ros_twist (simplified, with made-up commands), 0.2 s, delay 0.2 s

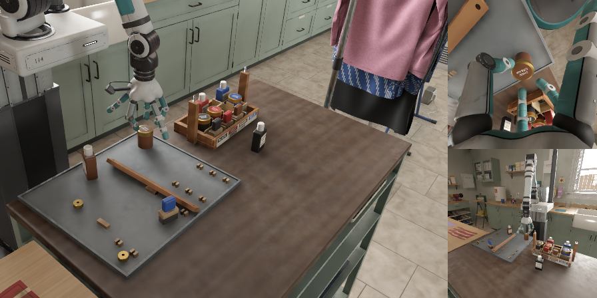R 421 106 976, 0 0 -100, -1 100 0, 56, tips 0 -36 146, 111 -36 131, 21 29 146, -21 29 146, -113 -36 129. Base. Camera 1215 -725 1683, -43 70 -57, 82 57 9

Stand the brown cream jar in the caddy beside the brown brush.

twist: {linear: {x: 0.001, y: 0.000, z: -0.010}, angular: {x: 0.00, y: 0.00, z: 0.00}}
gripper: {position: 0.056}
thumb: {thumb_x: 0.000, thumb_y: 0.000, thumb_z: 0.000}
index: {index_x: 0.000, index_y: 0.000, index_z: 0.000}
middle: {middle_x: 0.000, middle_y: 0.000, middle_z: 0.000}
ring: {ring_x: 0.000, ring_y: 0.000, ring_z: 0.000}
little: {little_x: 0.000, little_y: 0.000, little_z: 0.000}
cmd_vel: {linear: {x: 0.000, y: 0.000}, angular: {z: 0.00}}
